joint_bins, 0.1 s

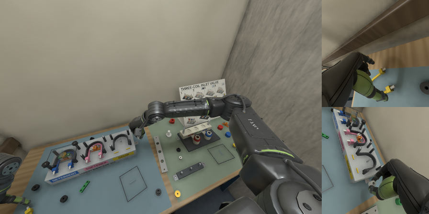R joints 85 40 -92 111 63 -55 37, 476 -54 987, 0 0 -100, 74 67 0, 4, tips 16 33 124, 17 57 126, 7 45 63, -10 42 56, -22 42 51. L joints 68 66 -85 94 68 -112 146, 369 463 901, -15 -9 -99, 51 -86 0, 62, tips 15 6 124, 15 -99 126, 6 -44 74, -10 -40 66, -21 -39 59. Torso joints 470. Base. Camera 104 -31 1452, 73 -30 -61, -37 -93 0

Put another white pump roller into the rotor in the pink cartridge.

128 108 130 115 121 118 142 0 128 128 128 128 128 128 128 128 128 128 128 128 128 128 128 128 128 128 128 128 128 128 164 128 128 128 128 128 128 128 128 128 128 128 128 128 128 128 128 128 128 128
